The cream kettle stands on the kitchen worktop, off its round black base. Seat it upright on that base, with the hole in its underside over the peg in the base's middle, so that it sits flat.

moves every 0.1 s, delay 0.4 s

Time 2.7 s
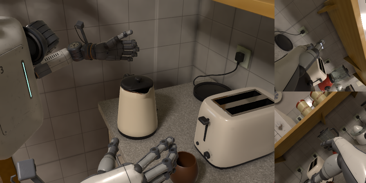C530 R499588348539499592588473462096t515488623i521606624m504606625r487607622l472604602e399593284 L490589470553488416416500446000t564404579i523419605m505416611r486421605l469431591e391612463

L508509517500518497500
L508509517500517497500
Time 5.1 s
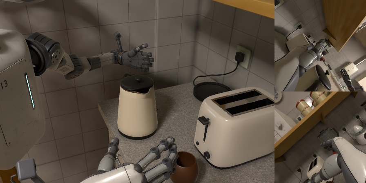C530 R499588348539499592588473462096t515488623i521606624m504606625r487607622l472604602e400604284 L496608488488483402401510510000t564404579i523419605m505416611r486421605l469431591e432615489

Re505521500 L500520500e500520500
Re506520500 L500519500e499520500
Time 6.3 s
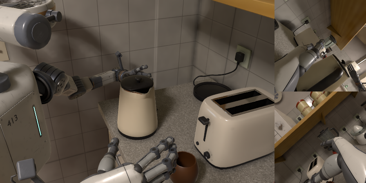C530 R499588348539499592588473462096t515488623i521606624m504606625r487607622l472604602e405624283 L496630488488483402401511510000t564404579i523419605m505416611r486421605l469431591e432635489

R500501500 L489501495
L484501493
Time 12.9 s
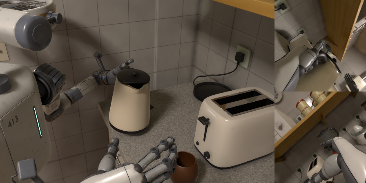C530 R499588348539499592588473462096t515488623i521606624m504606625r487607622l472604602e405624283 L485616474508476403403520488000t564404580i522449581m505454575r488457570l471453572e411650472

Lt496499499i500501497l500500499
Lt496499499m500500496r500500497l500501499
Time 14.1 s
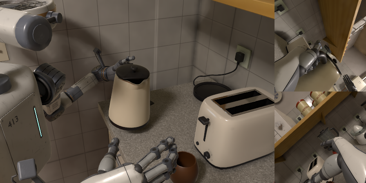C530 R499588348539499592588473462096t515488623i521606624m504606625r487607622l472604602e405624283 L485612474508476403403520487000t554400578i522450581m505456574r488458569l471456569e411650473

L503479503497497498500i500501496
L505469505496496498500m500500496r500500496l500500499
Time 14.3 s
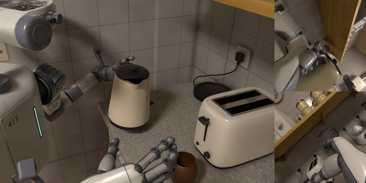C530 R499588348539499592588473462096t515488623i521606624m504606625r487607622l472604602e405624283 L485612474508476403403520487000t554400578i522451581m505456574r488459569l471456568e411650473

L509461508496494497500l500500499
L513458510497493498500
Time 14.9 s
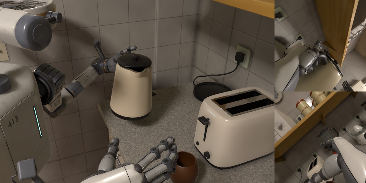C530 R499588348539499592588473462096t515488623i521606624m504606625r487607622l472604602e405624283 L488601476514475404404521481000t554400578i522452580m505457573r488460568l471456567e413647476

L527489516497485497500i500501496
L527491515497486497500l500500499
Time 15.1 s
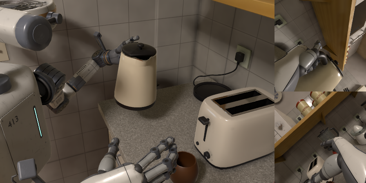C530 R499588348539499592588473462096t515488623i521606624m504606625r487607622l472604602e405624283 L492593479519475405406521475000t554400578i522452580m505457573r488460568l471456567e415645480

L527493514497486498500
L526495514498485498500m500500496l500500499
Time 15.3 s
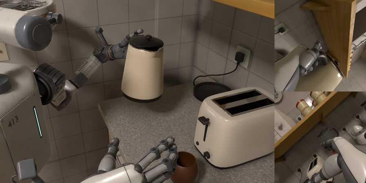C530 R499588348539499592588473462096t515488623i521606624m504606625r487607622l472604602e405624283 L500588483531475408410522463000t554400578i522452580m505457573r488460568l471456566e418642483

L527496514498485497500r500499496
L527496514498486497500
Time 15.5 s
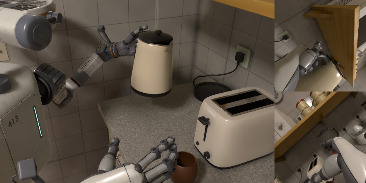C530 R499588348539499592588473462096t515488623i521606624m504606625r487607622l472604602e405624283 L505586486538474411413523456000t554400578i522452579m505457573r488460568l471456566e419642484

L527497514498486498500m500499496l500500499
L527497514498485498500
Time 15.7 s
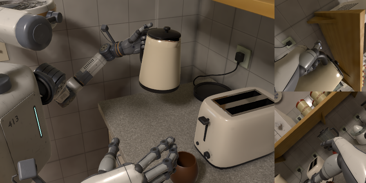C530 R499588348539499592588473462096t515488623i521606624m504606625r487607622l472604602e405624283 L511585490546473415418523448000t554400578i522453579m505458573r488460568l471456566e421641485

L527496513498485497500
L527496513498486497500r500499496
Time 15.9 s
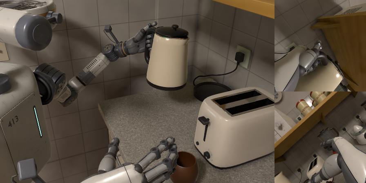C530 R499588348539499592588473462096t515488623i521606624m504606625r487607622l472604602e405624283 L519585494557473422426524437000t554400578i522453579m505458573r488460568l471456566e425640486

L527497513499486497500
L527498513499485497500
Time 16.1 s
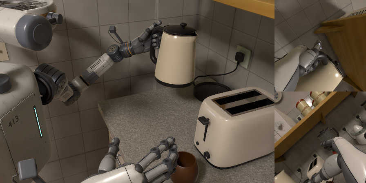C530 R499588348539499592588473462096t515488623i521606624m504606625r487607622l472604602e405624283 L526586497565473429433524430000t554400578i522453579m505458572r488460568l471456565e428639487

L527499513499485496500
L528500512499485496500
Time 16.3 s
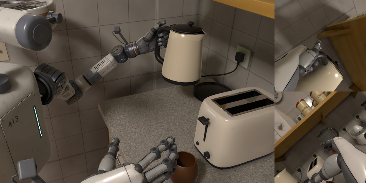C530 R499588348539499592588473462096t515488623i521606624m504606625r487607622l472604602e405624283 L531586500570472434439524425000t554400578i522453579m505458572r488460568l471456565e429639487

L529502512499485497500
L528506512499486497500i500501496
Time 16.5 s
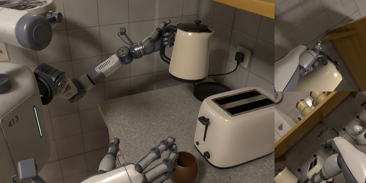C530 R499588348539499592588473462096t515488623i521606624m504606625r487607622l472604602e405624283 L537586503576472441447524419000t554400578i522453579m505458572r488460568l471456565e432637488

L525509512499486497500
L523513510499487497500e549527456
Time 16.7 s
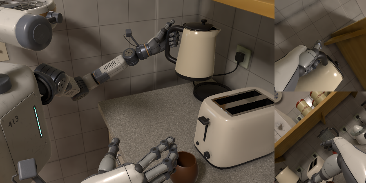C530 R499588348540499592588473462096t515488623i521606624m504606625r487607622l472604602e405624283 L543587507582471450456525414000t554400578i522453579m505458572r488460568l471456565e436636489

L521516508500489497500e561530434
L522526501499492498500m500499496l500500499e563517427
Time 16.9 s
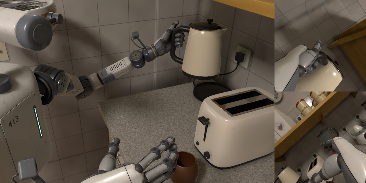C530 R499588348540499592588473462096t515488623i521606624m504606625r487607622l472604602e405624283 L552589511587471461468525409000t554400578i522453579m505458572r488460568l471456565e444635488

L519531497500493498500
L516530494501495497500
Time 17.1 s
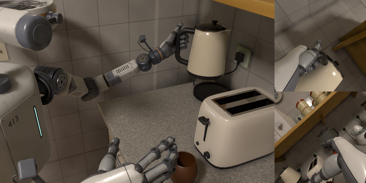C530 R499588348540499592588473462096t515488623i521606624m504606625r487607622l472604602e405624283 L556592514590470468475524406000t554400578i522453579m505458572r488460568l471456565e448636486

L511523495501496496500
L507513496
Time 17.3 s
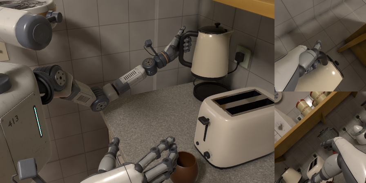C530 R500588348540499592588473462096t515488623i521606624m504606625r487607622l472604602e405624283 L562598518593470478485524404000t554400578i522453579m505458572r488460568l471456565e466644466

L503505498500499497500
L501498498501499497500
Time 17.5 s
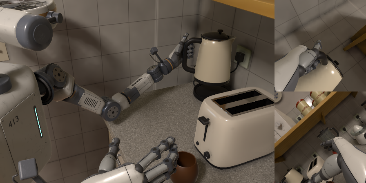C530 R500588348540499592588473462096t515488623i521606624m504606625r487607622l472604602e405624283 L566604518594470482489523403000t554400578i522453579m505458572r488460568l471456565e470643460

hold
hold
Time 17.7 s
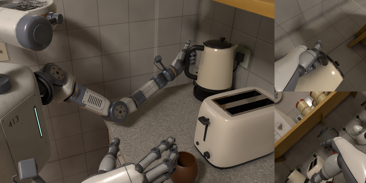C530 R500588348540499592588473462096t515488623i521606624m504606625r487607622l472604602e405624283 L569612518594470485493524403000t554400578i522453579m505458572r488460568l471456565e478640453

hold
L498495499501500496500
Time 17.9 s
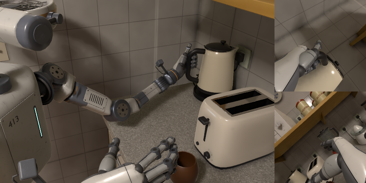C530 R500588348539499592588473462096t515488623i521606624m504606625r487607622l472604602e405624283 L570614518594470486493524403000t554400578i522453579m505458572r488460568l471456565e478639453

hold
L498496500501501497500
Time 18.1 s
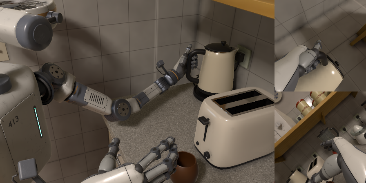C530 R499588348539499592588473462096t515488623i521606624m504606625r487607622l472604602e405624283 L570614518594470486494525403000t554400578i522453579m505458572r488460568l471456565e479639452

L499498503502502497500
L499502504503503497500
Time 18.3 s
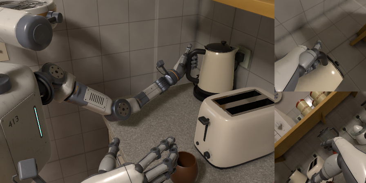C530 R499588348539499592588473462096t515488623i521606624m504606625r487607622l472604602e405624283 L570614518594470486494525403000t554400578i522453579m505458572r488460568l471456565e479639452

L499504504503502498500
L498505503502501498500m500499496r500499496
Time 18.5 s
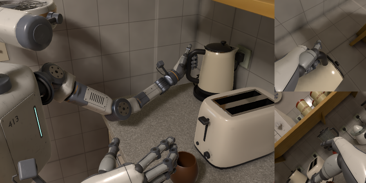C530 R499588348539499592588473462096t515488623i521606624m504606625r487607622l472604602e405624283 L570614518594469486494525403000t554400578i522453579m505458572r488460568l471456565e479638452

L498504501i500501496
L498502499
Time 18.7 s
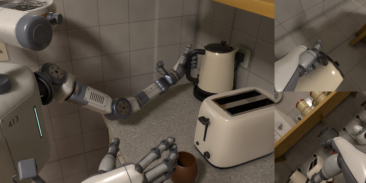C530 R499588348539499592588473462096t515488623i521606624m504606625r487607622l472604602e405624283 L570615519594469484492527404000t554400578i522453579m505458572r488460568l471456565e479637456

L499501498500500497500m500499496
L499500499l500500499
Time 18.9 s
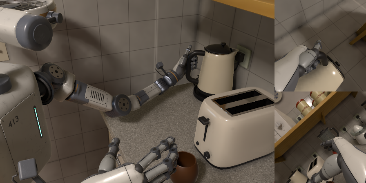C530 R499588348539499592588473462096t515488623i521606624m504606625r487607622l472604602e405624283 L570617520594470482491528404000t554400578i522453579m505458572r488461568l471456565e479636457

L499499499
Lm500499495
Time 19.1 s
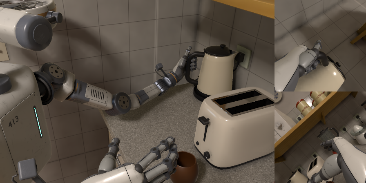C530 R499588348539499592588473462096t515488623i521606624m504606625r487607622l472604602e405624283 L570619521594470482490529405000t554400578i522454578m505459572r489461568l471456565e479636458

hold
hold
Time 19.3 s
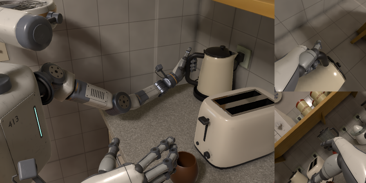C530 R499588348539499592588473462096t515488623i521606624m504606625r487607622l472604602e405624283 L570620521593470481491529405000t554400578i522454578m505459572r489461568l471456565e479635459

L499497500500498499500
L499495502500497500500
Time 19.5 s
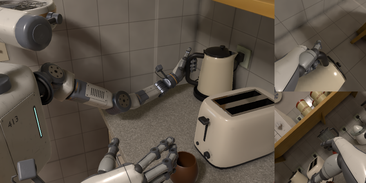C530 R499588348539499592588473462096t515488623i521606624m504606625r487607622l472604602e405624283 L570620521593469481491529405000t554400578i522454578m505459572r489461568l471457565e479635459

L499495502499496501500
L499497502499496500500i500501496m500499495
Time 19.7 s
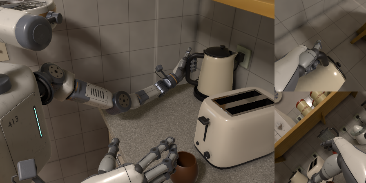C530 R499588348539499592588473462096t515488623i521606624m504606625r487607622l472604602e405624283 L570620521593469481491529405000t554400578i522454578m505459571r489461568l471457565e479635459

L500500501r500499496
L499502501
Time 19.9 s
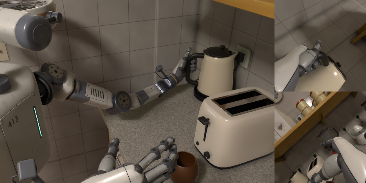C530 R499588348539499592588473462096t515488623i521606624m504606625r487607622l472604602e405624283 L570620521594470483492530405000t554400578i522454578m505459571r489461567l471457565e479635458

L499504500
Lm500499495r499498496
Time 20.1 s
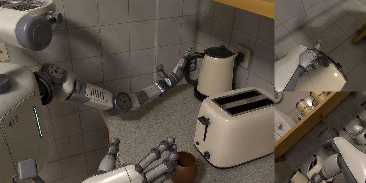C530 R499588348539499592588473462096t515488623i521606624m504606625r487607622l472604602e405624283 L570620521595471485493529405000t554400578i522455578m505460571r489461567l471457565e479636457

L500504499i500501497
hold
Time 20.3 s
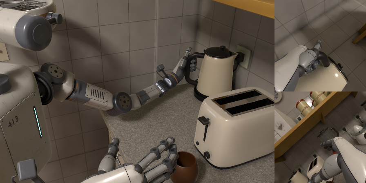C530 R499588348539499592588473462096t515488623i521606624m504606625r487607622l472604602e405624283 L570620522595472486495530405000t554400578i522455577m505460570r489462567l471457565e480635457

hold
Li500501497
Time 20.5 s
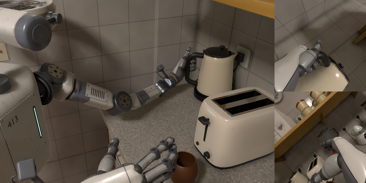C530 R499588348539499592588473462096t515488623i521606624m504606625r487607622l472604602e405624283 L570620522595471486495529405000t554400578i522455576m506460570r489462567l471457565e480635458

hold
hold
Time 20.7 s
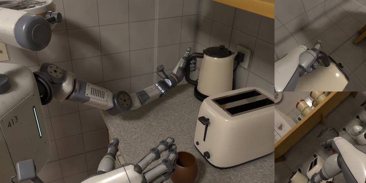C530 R499588348539499592588473462096t515488623i521606624m504606625r487607622l472604602e405624283 L570620522595471487495529405000t554400578i522456576m506461569r488462567l471457565e480634458

L500504500500500501500i500501497r500498496
L502504501499500503500
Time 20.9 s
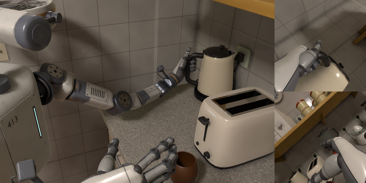C530 R499588348539499592588473462096t515488623i521606624m504606625r487607622l472604602e405624283 L570620522595471487496529404000t554400578i522456576m506461569r488462567l471457565e480634458

L503504501499500503500
L502504501500500503500i500501497m499499495
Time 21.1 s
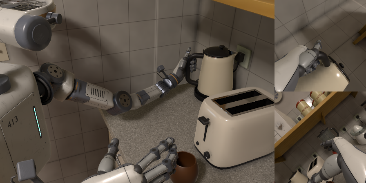C530 R499588348539499592588473462096t515488623i521606624m504606625r487607622l472604602e405624283 L570620522595470487496529404000t554400578i522456575m506461569r488462567l471457565e480634458

L502504501
L500506501499500504500m500499496r500499497
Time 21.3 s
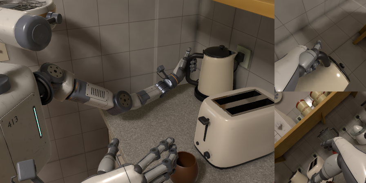C530 R499588348539499592588473462096t515488623i521606624m504606625r487607622l472604602e405624283 L570620522595471487496529404000t554400578i522456575m506461569r488462567l471457565e480634458

L499506500499501504500i499498505m500496510r500496508l500499503
L499506500500501503500t506502502i500481523m500479532r499483525l499490517
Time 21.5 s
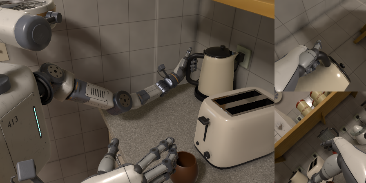C530 R499588348539499592588473462096t515488623i521606624m504606625r487607622l472604602e405624283 L571620522595473487495529404000t554400578i522457575m506461569r489462566l471457565e480634458

L498507500499502504500i501470528m499462538r498465536l497477524
L496506500498502505500t507503502i501468522m500459531r498468529l497477520
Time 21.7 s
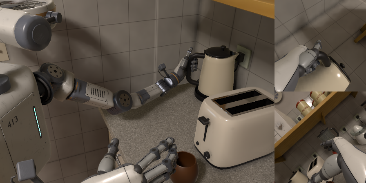C530 R499588348539499592588473462096t515488623i521606624m504606625r487607622l472604602e405624283 L572620522596474487495529404000t554400577i522457574m505461568r489462566l471457565e480634458

L496505498496504506500t505503501i501481510m500475513r499479514l498484509
L496505499495505507500i500489503m500487504r500488504l499493502
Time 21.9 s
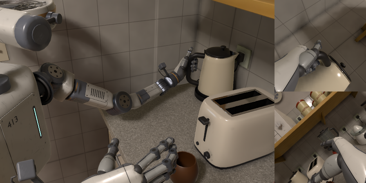C530 R499588348539499592588473462096t515488623i521606624m504606625r487607622l472604602e405624283 L572621522596476486493528404000t555400577i522456577m505460573r489461571l471456567e479635458

L495504500495506508500m500495501l500498501
L495503500495506508500r500495501e469509528
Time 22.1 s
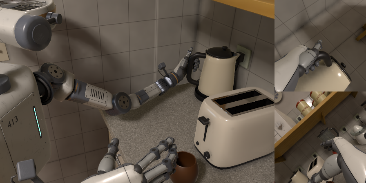C530 R499588348539499592588473462096t515488623i521606624m504606625r487607622l472604602e405624283 L571622522597479485491527404000t560402579i522436599m505436603r487441597l470443586e477638458

L493501503497505507500
L492500506498504507500
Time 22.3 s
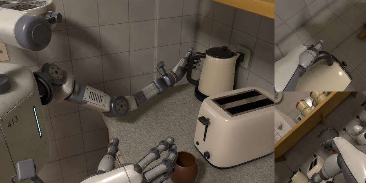C530 R499588348539499592588473462096t515488623i521606624m504606625r487607622l472604602e405624283 L570623522597483483487523404000t563404580i523424604m505420610r487428604l469433590e473641460

L491499507498504508500e475490531
L490496508498505508500e481490523
